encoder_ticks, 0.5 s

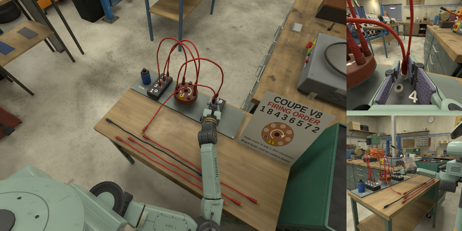R joints 79 80 -81 113 -130 30 35, 877 -115 101, 94 27 -22, 27 -96 0, 21. Torso joints 519. Base. Camera 320 -214 851, 42 27 -86, 53 -85 -1
2941,2961,1130,3329,569,2388,2441,21,519,0,0,2048

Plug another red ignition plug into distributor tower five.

3082,3052,1139,3457,697,2435,2441,21,521,0,0,2048
